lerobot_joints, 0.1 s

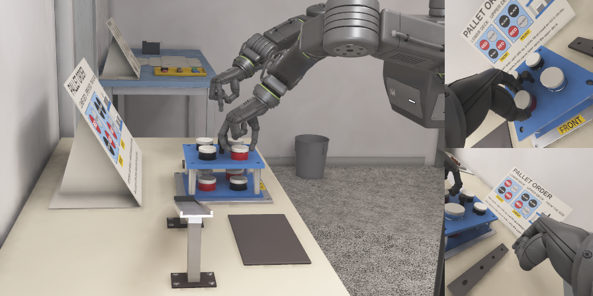R joints 112 71 -122 120 61 -30 51, 521 -225 151, 15 24 -96, 93 29 22, 0, tips 17 37 67, 15 40 104, 5 37 62, -8 34 55, -19 33 51. L joints 107 21 -116 112 57 -69 102, 506 20 113, 0 0 -100, -100 0 0, 39, tips 11 -12 104, 20 -63 105, 5 -64 105, -9 -36 47, -18 -36 42. Torso joints 723. Camera 706 1355 476, -12 -96 -26, -99 11 3
{"right_j1.pos": 111.6, "right_j2.pos": 71.2, "right_j3.pos": -121.9, "right_j4.pos": 119.9, "right_j5.pos": 61.3, "right_j6.pos": -30.5, "right_j7.pos": 50.5, "right_grip.pos": 0, "right_thumb_x.pos": 17.5, "right_thumb_y.pos": 37.3, "right_thumb_z.pos": 67.4, "right_index_x.pos": 14.7, "right_index_y.pos": 39.6, "right_index_z.pos": 104.4, "right_middle_x.pos": 5.1, "right_middle_y.pos": 36.5, "right_middle_z.pos": 62.1, "right_ring_x.pos": -8.2, "right_ring_y.pos": 33.8, "right_ring_z.pos": 55.4, "right_little_x.pos": -19.1, "right_little_y.pos": 32.7, "right_little_z.pos": 50.5, "left_j1.pos": 106.8, "left_j2.pos": 21.3, "left_j3.pos": -116.4, "left_j4.pos": 112.3, "left_j5.pos": 57.3, "left_j6.pos": -68.6, "left_j7.pos": 101.9, "left_grip.pos": 49, "left_thumb_x.pos": 11.5, "left_thumb_y.pos": -11.6, "left_thumb_z.pos": 104.4, "left_index_x.pos": 19.9, "left_index_y.pos": -63.2, "left_index_z.pos": 105.4, "left_middle_x.pos": 4.8, "left_middle_y.pos": -64.1, "left_middle_z.pos": 105.2, "left_ring_x.pos": -8.6, "left_ring_y.pos": -36.1, "left_ring_z.pos": 46.7, "left_little_x.pos": -18.3, "left_little_y.pos": -35.7, "left_little_z.pos": 42.4, "t1.pos": 722.9}

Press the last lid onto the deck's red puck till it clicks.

{"right_j1.pos": 111.6, "right_j2.pos": 71.2, "right_j3.pos": -121.9, "right_j4.pos": 119.9, "right_j5.pos": 61.3, "right_j6.pos": -30.5, "right_j7.pos": 50.5, "right_grip.pos": 0, "right_thumb_x.pos": 17.3, "right_thumb_y.pos": 37.6, "right_thumb_z.pos": 67.9, "right_index_x.pos": 14.4, "right_index_y.pos": 39.9, "right_index_z.pos": 105.0, "right_middle_x.pos": 5.1, "right_middle_y.pos": 36.5, "right_middle_z.pos": 62.1, "right_ring_x.pos": -8.1, "right_ring_y.pos": 33.8, "right_ring_z.pos": 55.4, "right_little_x.pos": -19.0, "right_little_y.pos": 32.7, "right_little_z.pos": 50.4, "left_j1.pos": 107.4, "left_j2.pos": 21.6, "left_j3.pos": -115.9, "left_j4.pos": 112.4, "left_j5.pos": 58.1, "left_j6.pos": -68.8, "left_j7.pos": 101.4, "left_grip.pos": 61, "left_thumb_x.pos": 12.5, "left_thumb_y.pos": -7.7, "left_thumb_z.pos": 104.4, "left_index_x.pos": 19.7, "left_index_y.pos": -69.0, "left_index_z.pos": 105.3, "left_middle_x.pos": 4.7, "left_middle_y.pos": -69.4, "left_middle_z.pos": 105.2, "left_ring_x.pos": -8.5, "left_ring_y.pos": -34.5, "left_ring_z.pos": 49.8, "left_little_x.pos": -17.4, "left_little_y.pos": -33.1, "left_little_z.pos": 45.4, "t1.pos": 723.0}
